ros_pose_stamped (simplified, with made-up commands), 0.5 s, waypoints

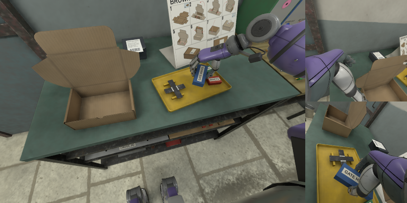R 464 -305 81, 0 1 -100, 55 84 1, 39, tips 16 19 124, 21 73 125, 4 73 125, -13 73 121. L 481 304 292, -8 -61 -79, -100 8 4, 96, tips 15 12 123, 21 -106 124, 4 -106 125, -13 -107 122. Base. Head -14 58. Camera 154 -17 449, 52 -13 -84, -24 -97 0
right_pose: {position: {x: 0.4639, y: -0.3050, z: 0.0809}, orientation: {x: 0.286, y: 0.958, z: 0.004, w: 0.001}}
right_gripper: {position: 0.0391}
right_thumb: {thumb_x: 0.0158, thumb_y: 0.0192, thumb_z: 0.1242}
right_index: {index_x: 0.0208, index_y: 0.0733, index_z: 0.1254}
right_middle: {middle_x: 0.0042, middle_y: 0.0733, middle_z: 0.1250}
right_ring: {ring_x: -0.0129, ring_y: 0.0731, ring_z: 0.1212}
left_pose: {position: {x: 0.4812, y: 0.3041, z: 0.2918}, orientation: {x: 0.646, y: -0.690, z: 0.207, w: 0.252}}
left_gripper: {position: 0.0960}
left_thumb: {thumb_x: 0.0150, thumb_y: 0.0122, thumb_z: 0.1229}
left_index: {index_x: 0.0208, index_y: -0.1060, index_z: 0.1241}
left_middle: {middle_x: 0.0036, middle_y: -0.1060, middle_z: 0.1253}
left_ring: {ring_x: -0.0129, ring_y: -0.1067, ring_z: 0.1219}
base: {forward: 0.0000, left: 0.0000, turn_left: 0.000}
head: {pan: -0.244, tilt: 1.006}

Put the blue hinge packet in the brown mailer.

right_pose: {position: {x: 0.4430, y: -0.1294, z: 0.1079}, orientation: {x: 0.274, y: 0.962, z: 0.007, w: 0.000}}
right_gripper: {position: 0.0243}
right_thumb: {thumb_x: 0.0158, thumb_y: 0.0422, thumb_z: 0.1192}
right_index: {index_x: 0.0206, index_y: 0.0610, index_z: 0.1230}
right_middle: {middle_x: 0.0044, middle_y: 0.0663, middle_z: 0.1231}
right_ring: {ring_x: -0.0127, ring_y: 0.0702, ring_z: 0.1206}
left_pose: {position: {x: 0.4811, y: 0.3038, z: 0.2918}, orientation: {x: 0.646, y: -0.690, z: 0.207, w: 0.252}}
left_thumb: {thumb_x: 0.0149, thumb_y: 0.0119, thumb_z: 0.1232}
left_index: {index_x: 0.0209, index_y: -0.1056, index_z: 0.1241}
left_middle: {middle_x: 0.0036, middle_y: -0.1059, middle_z: 0.1251}
left_ring: {ring_x: -0.0129, ring_y: -0.1064, ring_z: 0.1219}
base: {forward: -0.0001, left: 0.0001, turn_left: 0.000}
